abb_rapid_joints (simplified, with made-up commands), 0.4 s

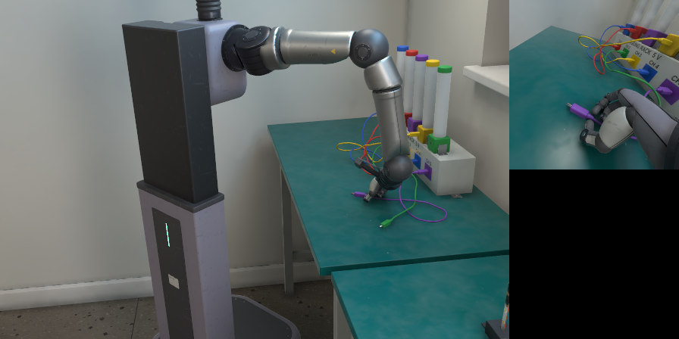R joints 118 71 -26 89 -132 53 56, 242 -379 -2, -16 49 -86, 95 30 0, 6, tips 15 26 90, 15 53 91, 5 36 63, -8 34 56. Torso joints 818. Base. Camera -905 -1135 653, 64 67 -38, 70 -71 -5
MoveAbsJ [118.0,70.7,-26.0,88.6,-132.1,52.7,56.2], v10, fine, tool0;
g_MoveTo 6.2;
Set_thumb [14.5,25.8,89.9];
Set_index [15.0,53.0,91.4];
Set_middle [5.3,36.3,62.9];
Set_ring [-8.5,33.8,55.8];
Set_torso [817.6];
Set_base [0.0,0.0,0.0];

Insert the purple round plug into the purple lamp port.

MoveAbsJ [117.9,70.9,-25.8,88.6,-131.9,52.5,56.2], v10, fine, tool0;
g_MoveTo 0.0;
Set_thumb [14.5,29.4,89.9];
Set_index [15.0,48.5,91.4];
Set_middle [5.3,36.3,63.0];
Set_ring [-8.5,33.8,55.9];
Set_base [0.1,-0.1,0.0];
